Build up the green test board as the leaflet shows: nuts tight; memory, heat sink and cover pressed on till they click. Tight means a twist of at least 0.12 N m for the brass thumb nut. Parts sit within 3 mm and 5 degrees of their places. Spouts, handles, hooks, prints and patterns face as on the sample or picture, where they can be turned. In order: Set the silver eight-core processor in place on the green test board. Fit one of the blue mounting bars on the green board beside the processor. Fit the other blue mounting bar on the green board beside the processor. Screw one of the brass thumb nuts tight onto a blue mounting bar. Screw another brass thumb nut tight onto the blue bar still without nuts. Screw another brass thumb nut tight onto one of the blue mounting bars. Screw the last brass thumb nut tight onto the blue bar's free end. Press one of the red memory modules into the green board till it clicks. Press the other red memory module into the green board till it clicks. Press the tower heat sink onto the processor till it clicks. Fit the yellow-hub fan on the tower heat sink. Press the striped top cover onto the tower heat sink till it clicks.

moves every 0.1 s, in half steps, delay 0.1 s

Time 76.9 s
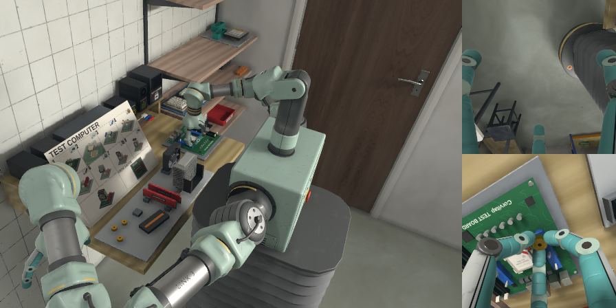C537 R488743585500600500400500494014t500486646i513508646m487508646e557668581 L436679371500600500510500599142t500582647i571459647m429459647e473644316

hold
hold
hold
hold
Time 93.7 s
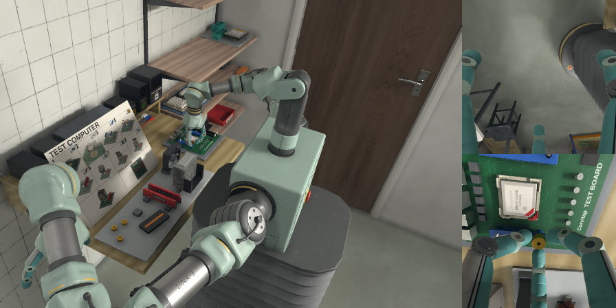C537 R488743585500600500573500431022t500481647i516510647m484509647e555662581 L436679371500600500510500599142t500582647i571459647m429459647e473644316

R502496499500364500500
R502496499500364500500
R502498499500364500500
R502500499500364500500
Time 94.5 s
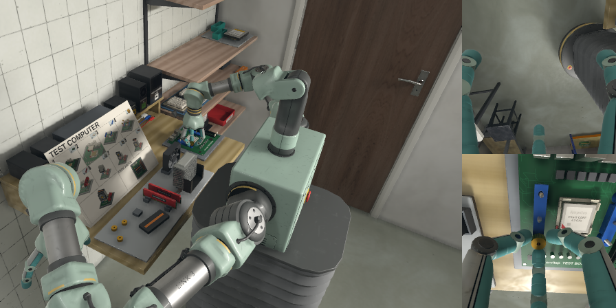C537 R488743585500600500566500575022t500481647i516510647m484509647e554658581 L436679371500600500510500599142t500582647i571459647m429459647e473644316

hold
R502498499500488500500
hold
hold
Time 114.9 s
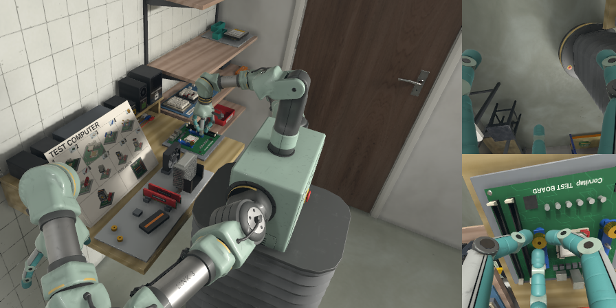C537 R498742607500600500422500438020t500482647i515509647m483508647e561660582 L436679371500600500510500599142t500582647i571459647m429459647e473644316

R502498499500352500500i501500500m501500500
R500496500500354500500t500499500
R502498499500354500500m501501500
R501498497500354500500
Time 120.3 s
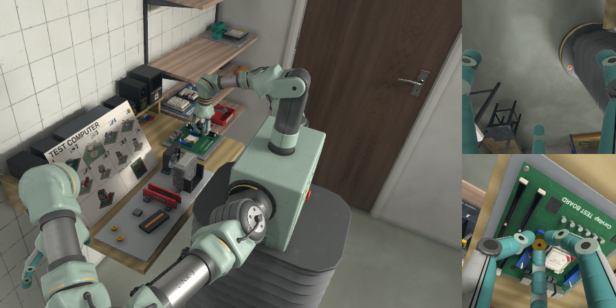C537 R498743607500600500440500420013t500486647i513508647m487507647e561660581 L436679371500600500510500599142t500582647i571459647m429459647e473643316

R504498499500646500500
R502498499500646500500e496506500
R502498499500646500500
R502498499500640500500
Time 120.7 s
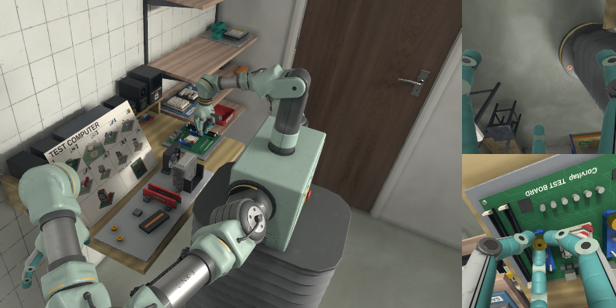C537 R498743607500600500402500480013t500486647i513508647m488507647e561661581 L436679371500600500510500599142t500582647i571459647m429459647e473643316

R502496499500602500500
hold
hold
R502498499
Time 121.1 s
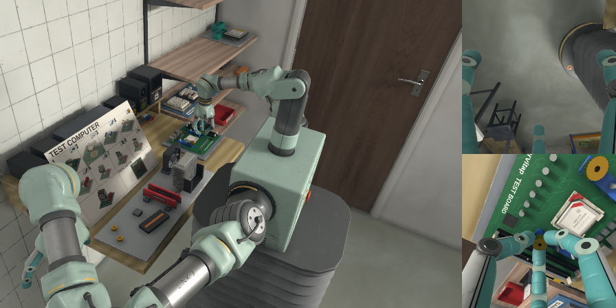C537 R498743606500600500409500542013t500486647i513508647m488507647e561662581 L436679371500600500510500599142t500582647i571459647m429459647e473643316

hold
hold
R502498499500496500500t500505498i494496497m506497497
R502498499500486500500t500499500i499500500m501500500
R502496499500448500500t500498500i501501500m499501500
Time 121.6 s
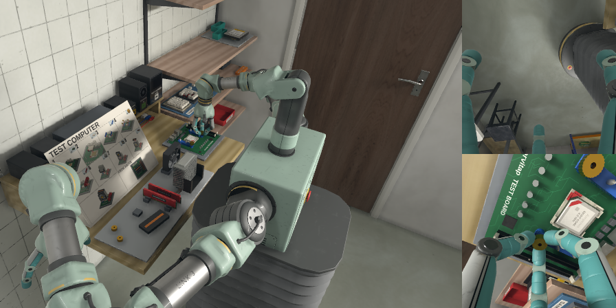C537 R498743607500600500409500542014t500486647i514508647m488508647e561662581 L436679371500600500510500599142t500582647i571459647m429459647e473643316

R501496497500408500500t500497500i502501500m498501500
R501494497500376500500t500497500i503501500m497502500e494490500
R501494497500360500500t500498500
R501494497500356500500
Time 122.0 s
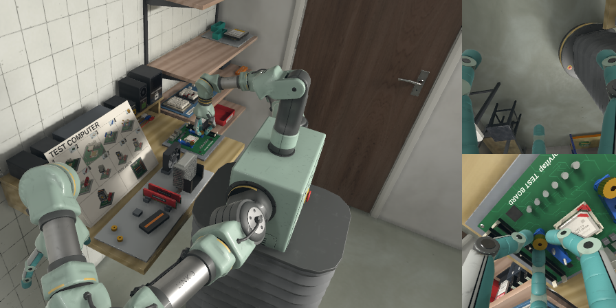C537 R498743606500600500400500494020t500482647i516510647m485509647e561661582 L436679371500600500510500599142t500582647i571459647m429459647e473644316

R502494499500354500500i500500499
R502496499500354500500
R502496499500354500500e489490500
R502498499500354500500m500500499
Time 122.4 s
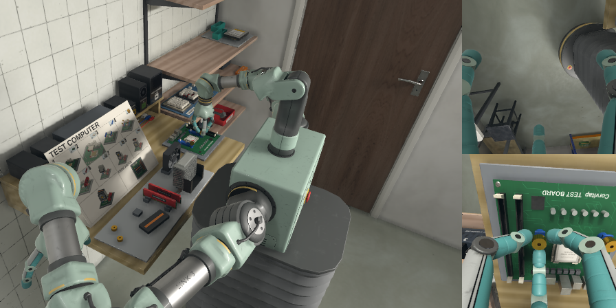C537 R498742606500600500436500423022t500482647i516510646m484510647e560660582 L436679371500600500510500599142t500582647i571459647m429459647e473644316

R502498499500354500500
R502498499500354500500
R502498499500352500500
R502496499501352502500
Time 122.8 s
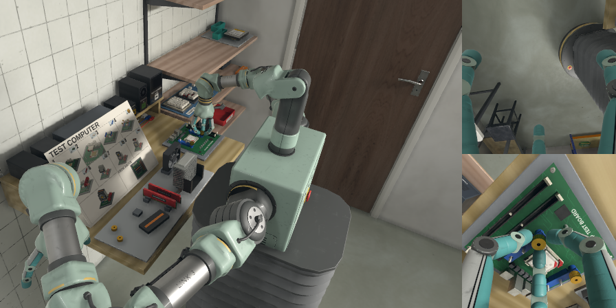C537 R498743606500600500503500400021t500482647i516510646m484510646e560659582 L436679371500600500510500599142t500582647i571459647m429459647e473643316

R501496497501354502500
R501496497500354500500
R501498497502354499500e487490501
R502498499500354500500
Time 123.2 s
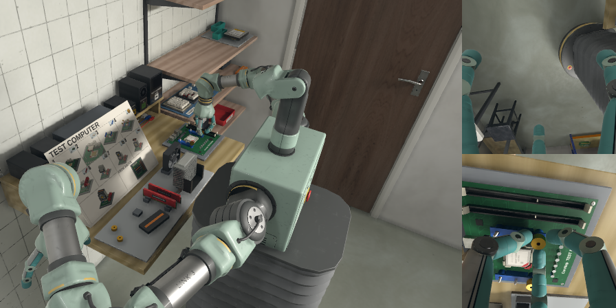C537 R498742606500600500582500442021t500482647i516510646m484510646e560658582 L436679371500600500510500599142t500582647i571459647m429459647e473643316

R502498499500354500500
R502496499500354500500
R502496499500354500500
R501496497500354500500
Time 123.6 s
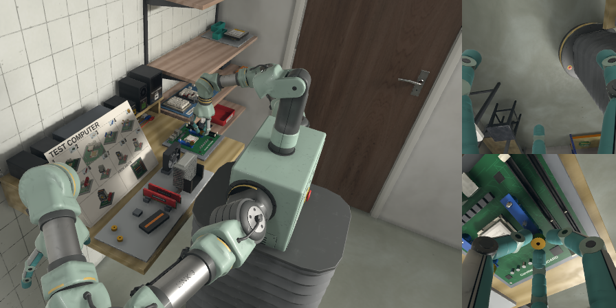C537 R498743607500600500599500510022t500482647i516510646m484510646e559657581 L436679371500600500510500599142t500582647i571459647m429459647e473643316

R501498497500354500500
R501498497500352500500
R502498499500352500500
R502498499500354500500e491492499 Le497498503
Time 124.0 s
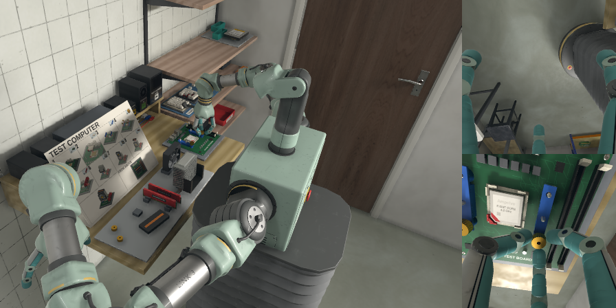C537 R498743606500600500552500586022t500482647i516510646m484510646e559656581 L436679371500600500510500599142t500582647i571459647m429459647e473643316

R502498499500354500500
R502500499500354500500
R502500499500362500500
R502500499500400500500
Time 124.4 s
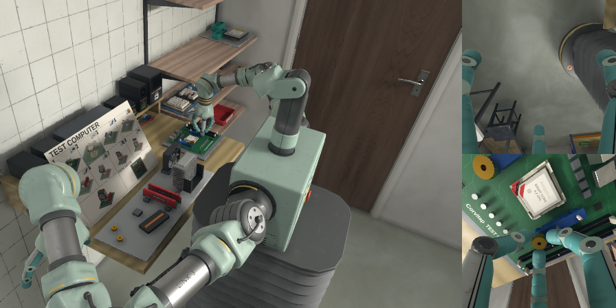C537 R498743606500600500473500596022t500482647i516510646m484510646e558655581 L436679371500600500510500599142t500582647i571459647m429459647e473643316

R502500499500442500500
R502498499
hold
hold
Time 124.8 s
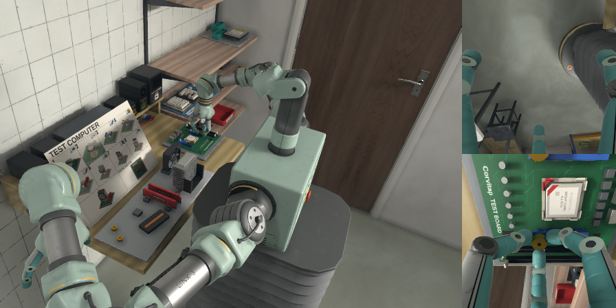C537 R498743607500600500441500581022t500482647i516510646m484510646e558655581 L436679371500600500510500599142t500582647i571459647m429459647e473643316

hold
R501496497500504500500t500506499i496498500m504498500
R501496497500514500500
R501496497500552500500t500505500i496498500m504498500
R502498499501594502500t500501500i499499500m500499500
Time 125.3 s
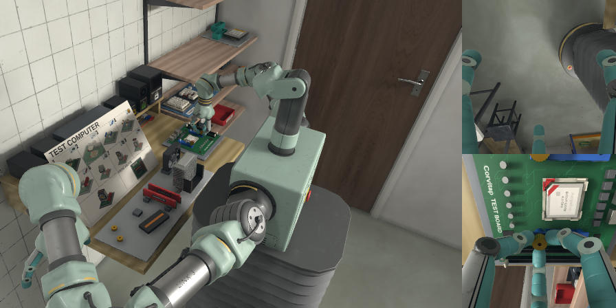C537 R498743606500600500445500583016t500485647i514509647m486509647e558655581 L436679371500600500510500599142t500582647i571459647m429459647e473643316

R502498499501626502500t500504498i495497497m504497497
R502498499500640500500t500507496i491495495m509494495e497502497
R502498499500644500500t500509495i489494494m510493494
R502496499500646500500m509494495
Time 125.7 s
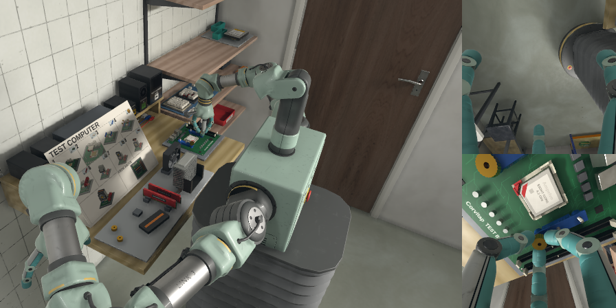C537 R498743606500600500499500600014t500486647i514508646m487508646e559656581 L436679371500600500510500599142t500582647i571459647m429459647e473643316

R502496499500646500500
R502496499501646502500
R503496501501646502500
R503496501500646500500e496500501
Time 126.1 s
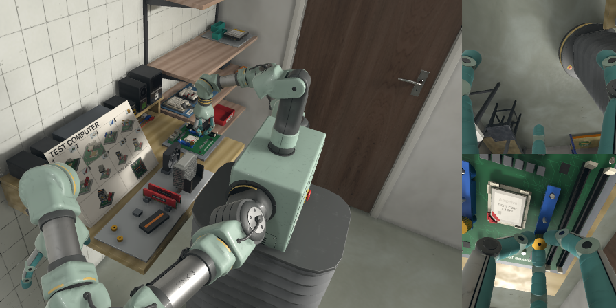C537 R498743606500600500579500562014t500486646i513508646m487507646e559657581 L436679371500600500510500599142t500582647i571459647m429459647e473643316

R502496499500648500500
R502496499500648500500
R502496499500648500500
R503496501500646500500
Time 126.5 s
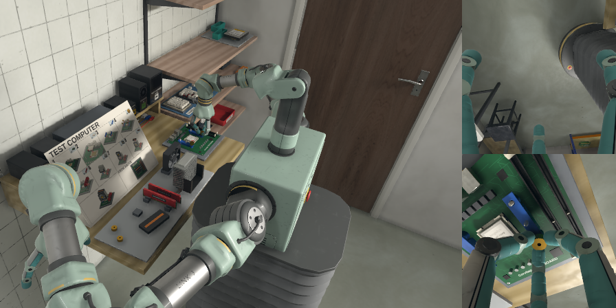C537 R498743606500600500600500494014t500486646i513507646m487507646e559657581 L436679371500600500510500599142t500582647i571459647m429459647e473643316

R504496500500646500500
R504496500500646500500
R504496499500646500500
R504496499500646500500
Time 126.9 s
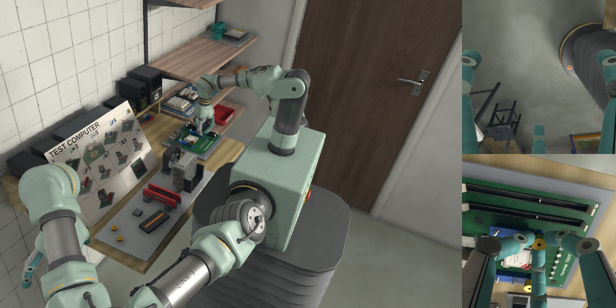C537 R498743606500600500556500417014t500486646i513508646m487507646e560659582 L436679371500600500510500599142t500582647i571459647m429459647e473643316

R504496499500646500500e494502500
R504496499500646500500
R504496499500648500500i492494495m510496495
R504496499500648500500
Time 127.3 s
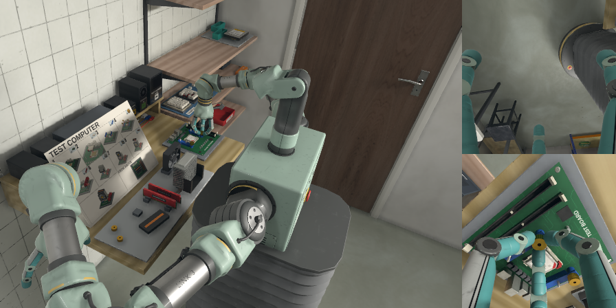C537 R498743607500600500477500403014t500486646i513508646m487507646e560659582 L436679371500600500510500599142t500582647i571459647m429459647e473643316

R504496499500648500500
R504496499500646500500
R503496497498646501500
R503496497498646501500
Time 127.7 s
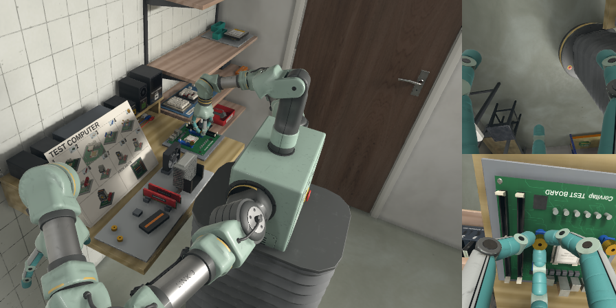C537 R498743607500600500413500451014t500486646i514508646m488508646e561661581 L436679371500600500510500599142t500582647i571459647m429459647e473643316

R503496497500646500500e496504500
R501496497500638500500
R501496497500600500500i490494494m508494495
R501496497500558500500
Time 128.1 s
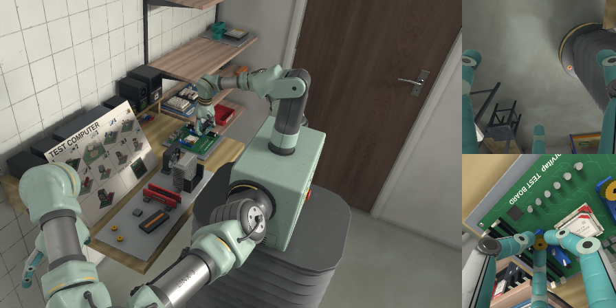C537 R498743607500600500404500528014t500486646i514508646m488508646e561662581 L436679371500600500510500599142t500582647i571459647m429459647e473643316

hold
hold
hold
hold
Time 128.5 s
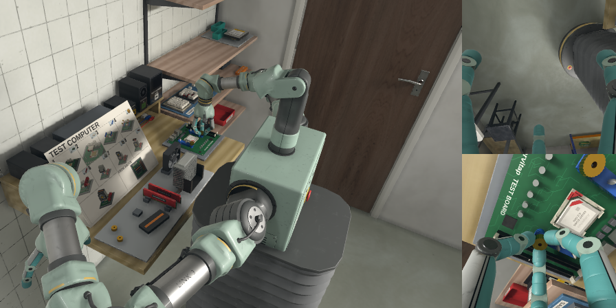C537 R498743607500600500410500544013t500486646i514508646m488508645e561662581 L436679371500600500510500599142t500582647i571459647m429459647e473643316

R501496497500496500500t500504498i495497497m504497498
R501496497500486500500t500501500i500500501m501500500
R501494497500448500500t500499500i501501500m499501500
R501494497500406500500t500498500i501501500m499501500
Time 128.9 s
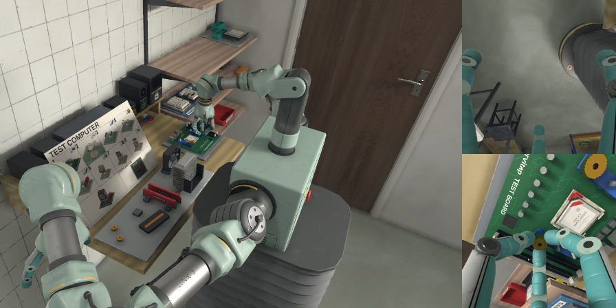C537 R498743607500600500408500540016t500485646i515508646m487508646e561662581 L436679371500600500510500599142t500582647i571459647m429459647e473643316

R501494497500374500500
R501494497500360500500
R502494499500356500500i500499500e496490500
R502494499500354500500
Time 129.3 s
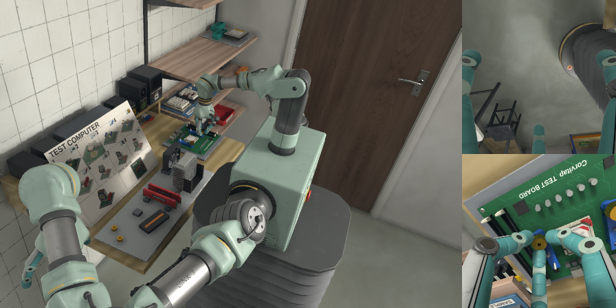C537 R498743606500600500407500464018t500484646i515509646m485509646e561661581 L436679371500600500510500599142t500582647i571459647m429459647e473643316

R502496499500354500500i499499500m501500499
R501496497500354500500
R502496499500354500500
R502498499500352500500t500501500e491490499
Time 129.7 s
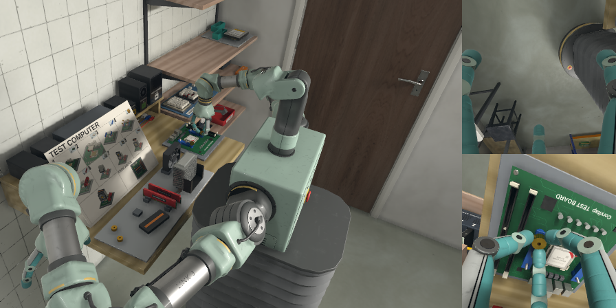C537 R498742606500600500463500407018t500484646i515508646m485508646e560660582 L436679371500600500510500599142t500582647i571459647m429459647e473643316

R502498499500352500500
R502498499500354500500m502500500
R501498497501354502500
R501498497500354500500m502500499
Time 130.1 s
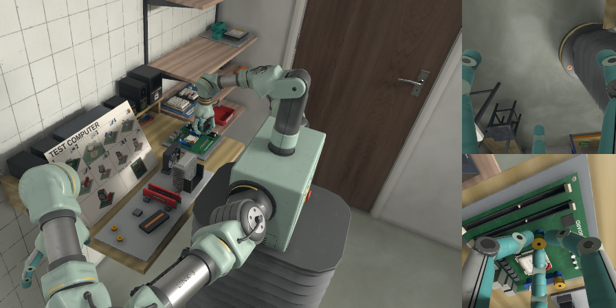C537 R498743607500600500534500406017t500484646i514508646m485508646e560658581 L436679371500600500510500599142t500582647i571459647m429459647e473643316

R503498497500354500500
R502496499500354500500t500501499
R502496499500352500500
R502496499500352500500t500501499e490490502
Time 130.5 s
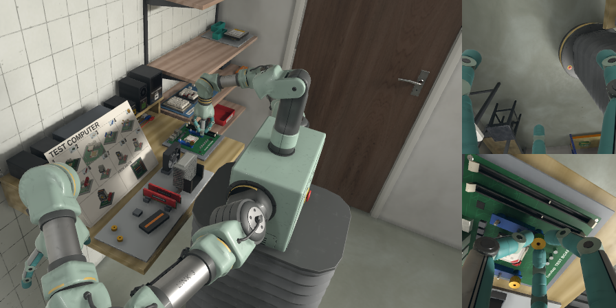C537 R498743606500600500592500460017t500484646i514508646m486509645e559658581 L436679371500600500510500599142t500582647i571459647m429459647e473643316

R501496497500352500500m502500500
R501496497501354502500
R503496497500354500500
R504496499500354500500
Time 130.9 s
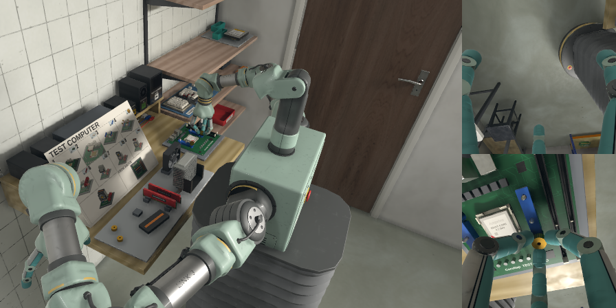C537 R498743606500600500587500550017t500484646i515508646m487509646e559656581 L436679371500600500510500599142t500582647i571459647m429459647e473643316

R502498499500354500500
R502498499500354500500t500502499
R502498499500354500500i500499499m500501500
R502500499500352500500e490494497
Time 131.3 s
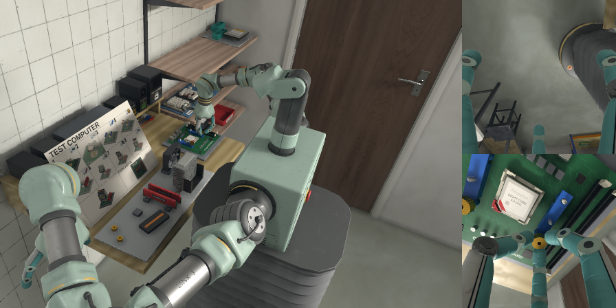C537 R498743606500600500533500595017t500484646i515509646m487508646e559656581 L436679371500600500510500599142t500582647i571459647m429459647e473643316

R502500499500352500500
R503502501500360500500
R502500499500400500500
R502500499500444500500t500501500
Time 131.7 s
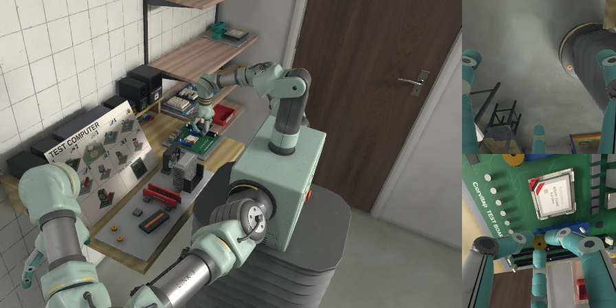C537 R498743606500600500449500586017t500484645i515508646m486509646e558655581 L436679371500600500510500599142t500582647i571459647m429459647e473643315

hold
Rm501500499
Ri500499500
hold
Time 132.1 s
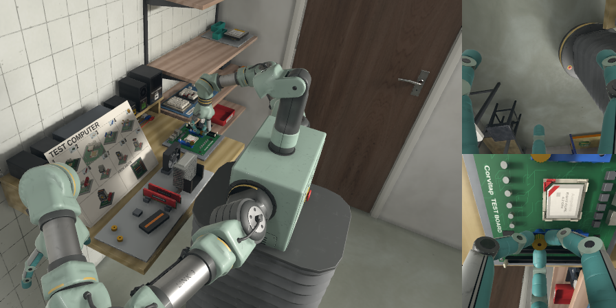C537 R498743606500600500441500581017t500485646i515508646m486509645e558655581 L436679371500600500510500599142t500582647i571459647m429459647e473643315

Ri498499500m501498500
R502498499501504502500t500504499i494497498m505496498
R502498499501530502500t500507497i491495495m509494496
R502498499500574500500
R502498499500612500500t500507497i492495496m509495496
R502496499500634500500
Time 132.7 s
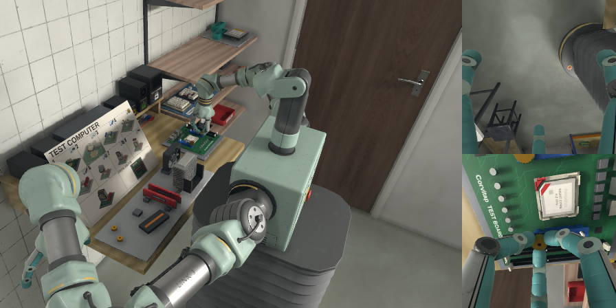C537 R498743606500600500469500595014t500486645i514507645m487508645e558656581 L436679371500600500510500599142t500582647i571459647m429459647e473643315

R502496499500642500500m508495496e496500500 Le497498503
R502498499500646500500
R502498499500646500500
R502498499500648500500
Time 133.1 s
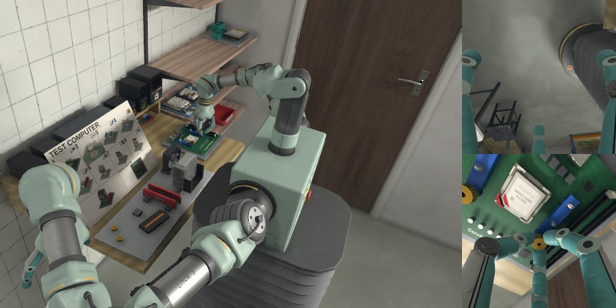C537 R498743606500600500538500593014t500485646i514507645m488508645e558656581 L436679371500600500510500599142t500582647i571459647m429459647e473643316

R502498499501646502500
R502498499501646502500
R502498499500646500500
R502498499500648500500
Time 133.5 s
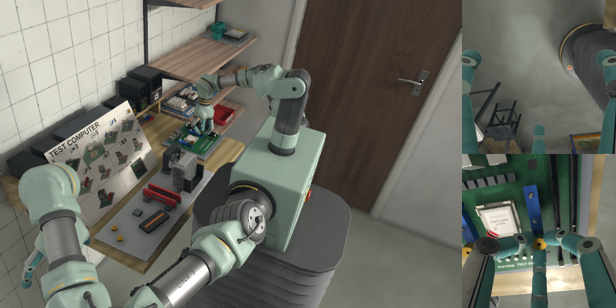C537 R498743606500600500594500535014t500485646i514507645m488508645e559657581 L436679371500600500510500599142t500582647i571459647m429459647e473643316

R503498501500648500500e494502500
R503498501500646500500
R503498501500646500500
R502498499500646500500
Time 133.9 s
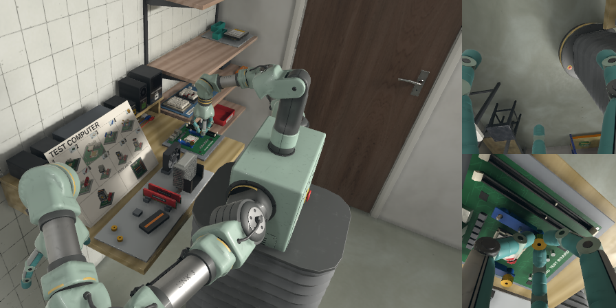C537 R498743606500600500584500447014t500485646i513507645m488508645e559658581 L436679371500600500510500599142t500582647i571459647m429459647e473643316

R504498499500646500500
R504498499500646500500
R504498499500646500500
R504498499500648500500e494502500
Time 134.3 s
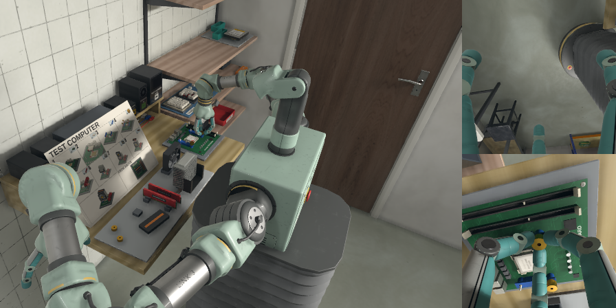C537 R498743606500600500519500402014t500486646i513507645m487508645e560659581 L436679371500600500510500599142t500582647i571459647m429459647e473643316

R504498499500648500500
R504498499498648501500
R504498499498646501500
R504498499498646501500
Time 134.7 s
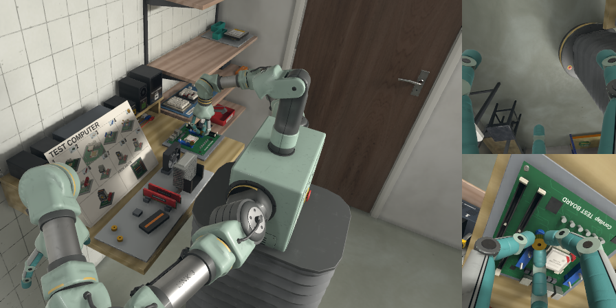C537 R498743607500600500440500420014t500486646i513507645m487508645e560660581 L436679371500600500510500599142t500582647i571459647m429459647e473643315

R504498499500646500500
R504498499500646500500
R503498497500646500500
R501496497500646500500
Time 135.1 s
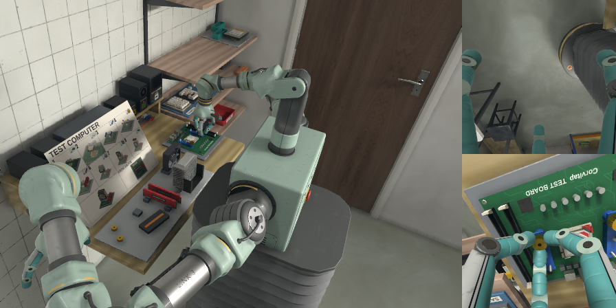C537 R498743607500600500401500489014t500486645i513507645m487509645e561661581 L436679371500600500510500599142t500582647i571459647m429459647e473643315

R501498497500622500500e496504500
R501498497500578500500m507493496
R501496497500538500500
R502496499
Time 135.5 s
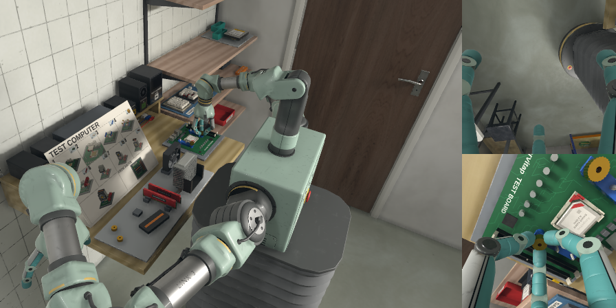C537 R498743606500600500409500541014t500486645i513508645m487508645e561662581 L436679371500600500510500599142t500582647i571459647m429459647e473643316

hold
hold
R502498499500496500500t500505498i494496497m506496497
R502498499500486500500t500502499i498499499m502499499
R502496499500448500500t500499500i501500500m499500500
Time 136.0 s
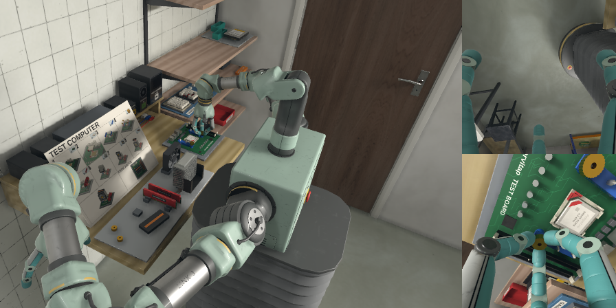C537 R498743606500600500409500543014t500486646i514508646m487508646e561662581 L436679371500600500510500599142t500582647i571459647m429459647e473643316

R501494497500406500500i501501500m499500500
R502494499500374500500
R502494499500360500500
R502494499500356500500i500499500e489486500
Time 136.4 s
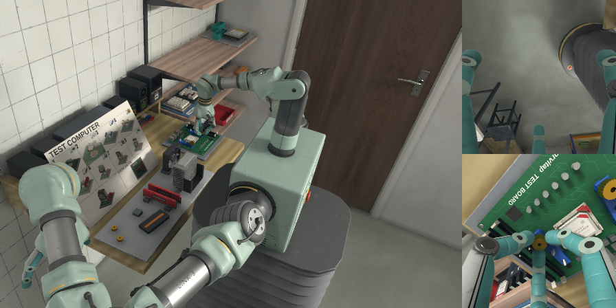C537 R498743606500600500400500502017t500484646i515509646m485508646e561661581 L436679371500600500510500599142t500582647i571459647m429459647e473643316

R501494497500354500500
R501496497500354500500
R501498497500354500500m502501500
R501498497500354500500i499499500
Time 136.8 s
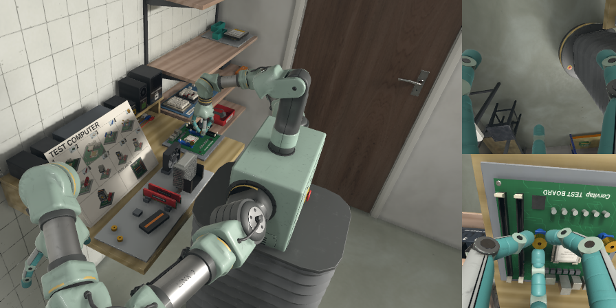C537 R498743607500600500429500429017t500485646i515509646m485508646e560659581 L436679371500600500510500599142t500582647i571459647m429459647e473643316

R501496497500354500500m502501499
R501498497500354500500m502501499
R501498497500352500500
R501498497500352500500m502501499
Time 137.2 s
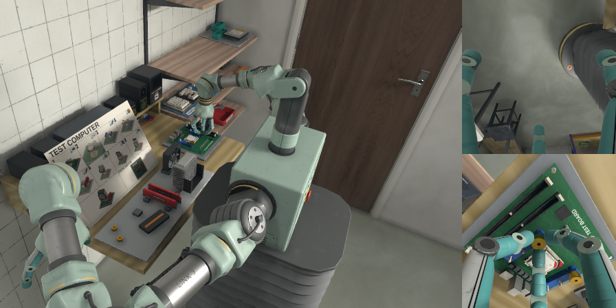C537 R498743606500600500514500401017t500484646i514508646m485508646e560659582 L436679371500600500510500599142t500582647i571459647m429459647e473643315

R502496499500354500500m502501499
R502496499500354500500t500501499
R502496499500354500500e492490501
R501498497500354500500
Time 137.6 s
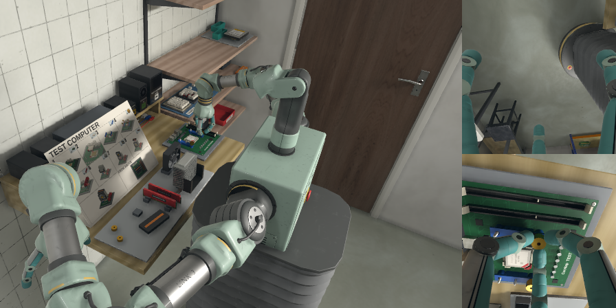C537 R498743607500600500582500443017t500484646i514508646m486509645e559658581 L436679371500600500510500599142t500582647i571459647m429459647e473643315

R503498497500354500500t500502499
R504496499500354500500
R504496499500352500500m501500500
R504496499500352500500m501499500
